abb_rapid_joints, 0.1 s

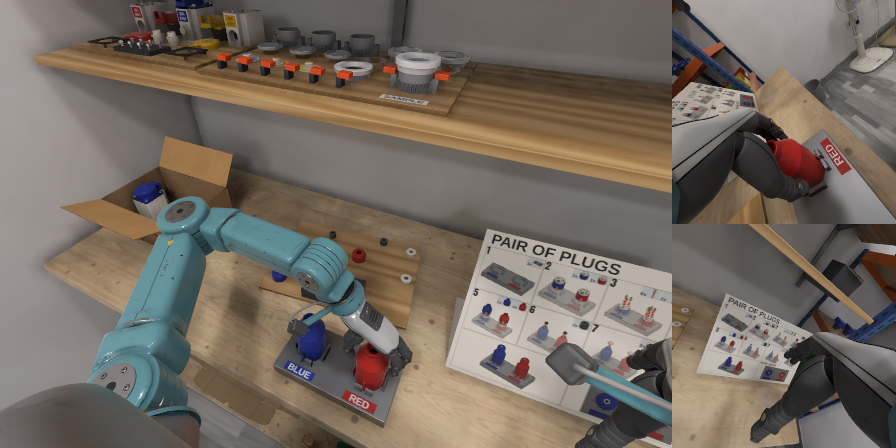R joints 116 21 -51 100 70 -113 66, 491 -75 342, 9 11 -99, 99 6 10, 96, tips 15 -12 123, 21 106 124, 4 106 125. L joints 109 67 -88 132 92 -59 12, 415 175 99, 0 1 -100, -57 82 1, 64, tips 16 -7 124, 21 -86 125, 4 -86 126. Torso joints 246. Base. Camera 202 -31 668, 42 64 -65, 84 -55 0
T_ROB_R: MoveAbsJ [115.9,21.2,-51.3,99.6,70.3,-112.9,66.2], vmax, fine, tool0;
T_ROB_R: g_MoveTo 96.0;
T_ROB_R: Set_thumb [15.0,-12.0,123.1];
T_ROB_R: Set_index [21.2,105.6,124.3];
T_ROB_R: Set_middle [4.0,106.3,125.3];
T_ROB_L: MoveAbsJ [109.0,67.1,-88.2,132.0,91.7,-59.1,12.0], vmax, fine, tool0;
T_ROB_L: g_MoveTo 63.9;
T_ROB_L: Set_thumb [15.6,-7.1,124.4];
T_ROB_L: Set_index [21.3,-85.7,125.3];
T_ROB_L: Set_middle [3.6,-86.3,125.6];
Set_torso [246.0];
Set_base [0.0,0.0,0.0];

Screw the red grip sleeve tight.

T_ROB_L: MoveAbsJ [110.9,64.7,-88.9,139.7,73.6,-67.8,49.6], vmax, fine, tool0;
T_ROB_L: g_MoveTo 61.8;
T_ROB_L: Set_thumb [15.1,-9.6,124.4];
T_ROB_L: Set_index [21.3,-83.8,125.3];
T_ROB_L: Set_middle [4.1,-84.4,125.6];
Set_base [0.1,-0.1,0.0];
